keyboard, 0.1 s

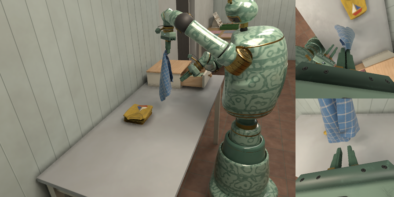R 178 540 1378, -80 61 2, 3 1 100, 17. L 95 350 1394, -7 100 -4, -43 1 91, 2. Base. Camera 1558, -4 43 90, 100 9 0

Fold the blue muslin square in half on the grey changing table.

R> a1 s2 e1 L> w2 q3 x2
